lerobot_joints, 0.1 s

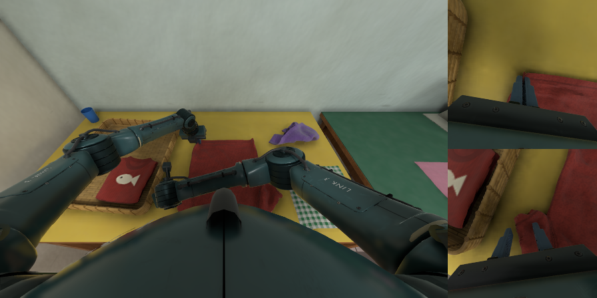R joints 59 -12 -106 82 32 -71 79, 355 193 31, 41 24 -88, 50 -87 0, 42. L joints 64 17 -83 52 63 -57 38, 630 130 24, 31 -8 -95, -4 -100 8, 3. Torso joints 446. Base. Head 0 50. Camera 106 0 589, 64 0 -77, 0 -100 0
{"right_j1.pos": 59.4, "right_j2.pos": -11.7, "right_j3.pos": -105.5, "right_j4.pos": 81.6, "right_j5.pos": 32.5, "right_j6.pos": -70.5, "right_j7.pos": 78.6, "right_grip.pos": 38, "left_j1.pos": 63.9, "left_j2.pos": 17.0, "left_j3.pos": -83.1, "left_j4.pos": 51.9, "left_j5.pos": 62.6, "left_j6.pos": -56.7, "left_j7.pos": 38.1, "left_grip.pos": 3, "t1.pos": 445.7, "forward.pos": 0.0, "left.pos": 0.0, "turn_left.pos": 0.0, "pan.pos": 0.0, "tilt.pos": 50.0}

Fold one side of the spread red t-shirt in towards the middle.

{"right_j1.pos": 58.4, "right_j2.pos": -11.8, "right_j3.pos": -105.9, "right_j4.pos": 80.3, "right_j5.pos": 32.1, "right_j6.pos": -69.3, "right_j7.pos": 78.2, "right_grip.pos": 38, "left_j1.pos": 63.9, "left_j2.pos": 17.0, "left_j3.pos": -83.1, "left_j4.pos": 51.8, "left_j5.pos": 62.6, "left_j6.pos": -56.8, "left_j7.pos": 38.1, "left_grip.pos": 0, "t1.pos": 445.7, "forward.pos": -0.1, "left.pos": 0.0, "turn_left.pos": 0.0, "pan.pos": 0.0, "tilt.pos": 50.0}
